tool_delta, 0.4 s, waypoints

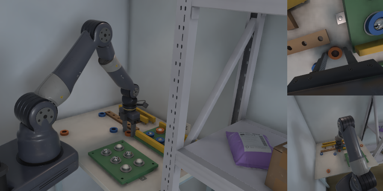R -42 666 1217, 0 100 0, 65 0 -76, 52. Base. Camera 1481, 2 36 93, 100 -5 0

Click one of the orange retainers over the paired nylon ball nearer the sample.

R500500499500500500461 B500500500
